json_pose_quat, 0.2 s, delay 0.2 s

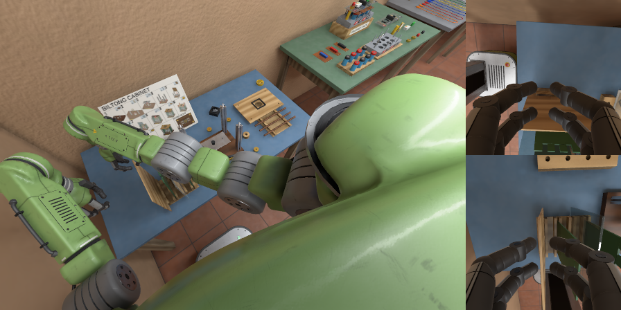R 579 122 1011, 0 -2 -100, 1 -100 2, 15, tips 18 -16 147, 18 15 146, -18 15 146, -18 -15 146. L 459 254 1055, 0 0 -100, 100 6 0, 15, tips 18 15 147, 18 -16 147, -18 -15 146, -18 15 146. Base. Camera 88 -35 1668, 39 -27 -88, -56 -83 0
{"right": {"position": [0.579, 0.122, 1.011], "rotation": [0.011, 1.000, 0.004, -0.001], "gripper": 0.015, "thumb": [0.018, -0.016, 0.147], "index": [0.018, 0.015, 0.146], "middle": [-0.018, 0.015, 0.146], "ring": [-0.018, -0.015, 0.146]}, "left": {"position": [0.459, 0.254, 1.055], "rotation": [0.001, 0.687, 0.727, 0.001], "gripper": 0.015, "thumb": [0.018, 0.015, 0.147], "index": [0.018, -0.016, 0.147], "middle": [-0.018, -0.015, 0.146], "ring": [-0.018, 0.015, 0.146]}, "base": [0.000, 0.000, 0.000]}

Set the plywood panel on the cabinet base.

{"right": {"position": [0.574, 0.126, 0.975], "rotation": [0.021, 1.000, 0.010, 0.000], "gripper": 0.014, "thumb": [0.018, -0.015, 0.147], "index": [0.018, 0.014, 0.146], "ring": [-0.018, -0.014, 0.146]}, "left": {"ring": [-0.018, 0.016, 0.147]}}
